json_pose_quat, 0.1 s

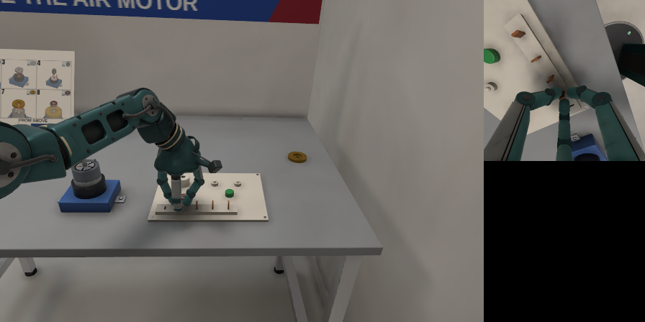R 409 -13 38, 0 0 -100, -89 46 0, 12, tips 0 -14 153, 12 7 152, -12 7 152. Base. Camera -48 -414 485, 76 42 -49, 50 -86 4
{"arm": {"position": [0.409, -0.013, 0.038], "rotation": [0.000, -0.520, 0.854, 0.002], "gripper": 0.012, "thumb": [0.000, -0.014, 0.153], "index": [0.012, 0.007, 0.152], "middle": [-0.012, 0.007, 0.152]}, "base": [0.000, 0.000, 0.000]}

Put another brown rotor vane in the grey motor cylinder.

{"arm": {"position": [0.408, -0.013, 0.038], "gripper": 0.008, "thumb": [0.000, -0.010, 0.152], "index": [0.010, 0.006, 0.152], "middle": [-0.010, 0.006, 0.152]}}
